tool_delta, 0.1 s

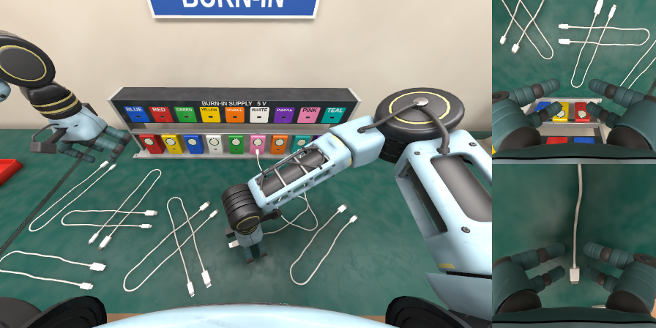R 12 512 143, 9 100 2, 33 -1 -94, 21, tips 19 -18 109, 19 19 109, -19 21 109, -19 -20 109. L -344 309 277, 0 100 0, -100 0 0, 33, tips 19 25 110, 19 -25 110, -19 -25 110, -19 25 110. Base. Head 0 50. Camera 522, 0 77 64, 100 0 0

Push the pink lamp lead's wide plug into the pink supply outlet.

R499501514500501500497t500502500i500497499m500497499r500503499 L500500500500500500501t500500500i500500500m500500500r500500500 B500500500 E500500
